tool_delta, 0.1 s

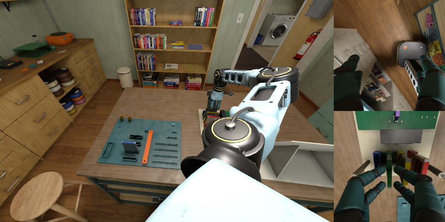R 285 540 591, -1 100 -1, -11 -1 -99, 15, tips 19 -15 130, 19 16 131, -19 16 131, -19 -15 131. L -409 431 -232, 0 100 0, 58 0 82, 112, tips 19 66 131, 19 -66 131, -19 -66 131, -19 66 131. Base. Head -55 44. Camera 661, 0 70 72, 100 0 0

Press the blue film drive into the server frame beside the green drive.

R469522479500500500504t500497501i500502500m500503500r500498500 L500500500500500500500 B500500500
